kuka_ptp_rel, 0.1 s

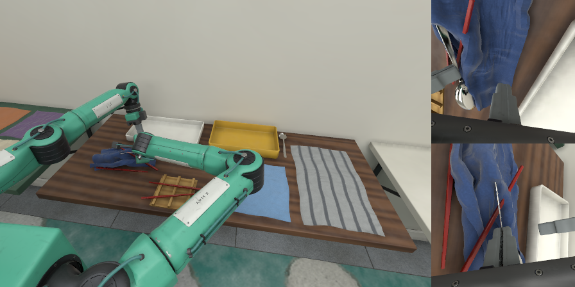R joints 96 39 -102 110 -123 45 -27, 662 -64 63, 58 44 -69, 67 22 71, 2. L joints 93 -18 -99 2 -62 101 -61, 753 -48 77, -24 -22 -94, 96 8 -26, 0. Torso joints 479. Base. Camera -41 -431 698, 78 4 -62, 8 -100 4

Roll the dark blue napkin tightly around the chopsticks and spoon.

R: PTP_REL {A1 -0.62, A2 0.02, A3 -0.08, A4 0.50, A5 -1.26, A6 0.07, A7 0.90}
R: GRIP(3.1)
L: PTP_REL {A1 0.13, A2 4.76, A3 1.56, A4 10.15, A5 -1.07, A6 -3.29, A7 5.07}
L: GRIP(32.0)
SET_torso({t1 4.7})
